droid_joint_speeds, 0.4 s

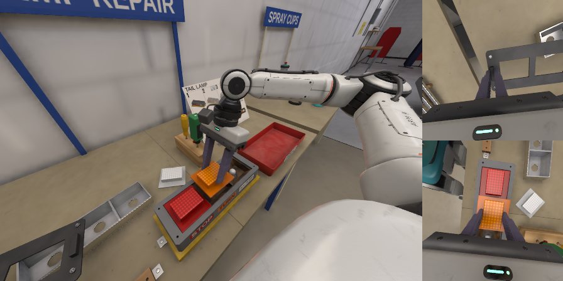R joints 110 65 -99 120 111 -82 -43, 373 -215 133, -3 25 -97, 99 13 0, 55. L joints 108 80 -98 99 94 -99 16, 407 469 125, 0 0 -100, -4 -100 0, 11. Torso joints 391. Base. Camera 141 -50 474, 65 -45 -61, -57 -82 0

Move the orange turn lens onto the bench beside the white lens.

[-0.01, -0.58, -0.07, -0.57, -0.04, 0.18, 0.51, 0.62, 0.00, 0.00, 0.00, 0.01, 0.00, 0.00, 0.00, 1.00, 0.000, 0.000, 0.000, 0.000]
